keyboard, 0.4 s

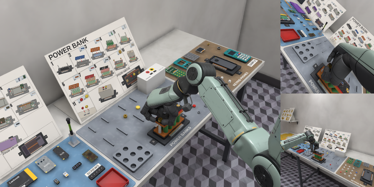R 46 758 755, 0 100 0, -92 0 38, 8, tips 23 37 128, 24 76 130, 8 53 90, -13 48 80. Base. Camera 1665, -2 64 77, 100 3 0

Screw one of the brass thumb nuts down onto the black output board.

> d16 w14
